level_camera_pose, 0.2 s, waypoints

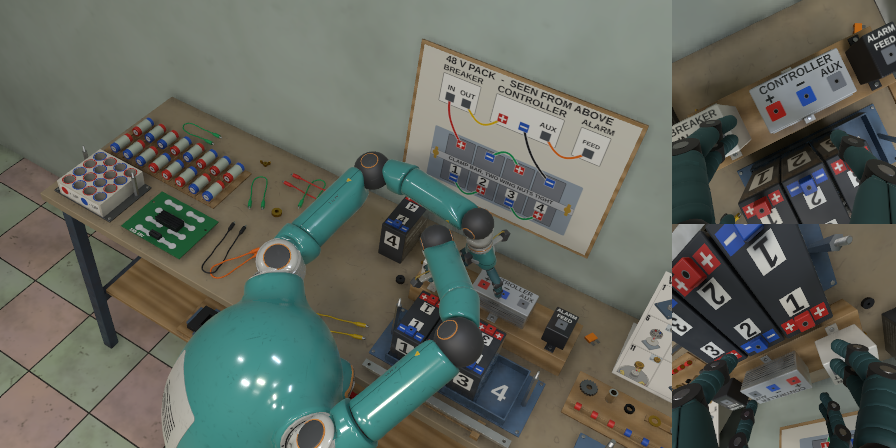R 349 1414 1110, 28 95 14, -48 1 88, 102, tips 0 -60 145, 12 59 147, -12 59 147. L 444 1413 1164, 26 95 14, 47 0 -88, 103, tips 0 61 145, 12 -59 147, -12 -59 146. Base. Camera 1603, 4 73 68, 100 -5 0
R587853527528595514452501588102t500500500i500500500m500500500 L611853541526595514547500412103t500500500i500500500m500500500 B500500500

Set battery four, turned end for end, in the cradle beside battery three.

R587854528528595514452501588103t500499500i500501500 B509509545
